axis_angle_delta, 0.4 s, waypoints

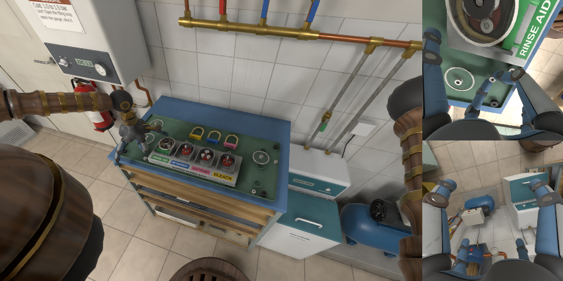R 517 -704 260, 0 0 -100, 84 54 0, 195, tips 0 -110 179, 109 0 179, 0 109 179, -109 0 179. L 522 513 32, 0 -1 -100, -48 -88 1, 11, tips 0 15 178, 133 0 168, 0 -16 179, -134 0 167. Base. Camera 111 26 708, 63 21 -75, 32 -95 0

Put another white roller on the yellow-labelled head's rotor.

right position: -0.1 0.0 0.0; middle: 0.0 0.0 0.0
left position: 0.5 -4.0 6.7; rotation: -0.01 -0.01 1.00 4.2; gripper: 0.0; thumb: 0.0 -0.3 -0.2; index: -0.3 0.0 0.2; middle: 0.0 0.5 -0.3; ring: 0.4 0.0 0.3
base: 0.0 0.0 0.0
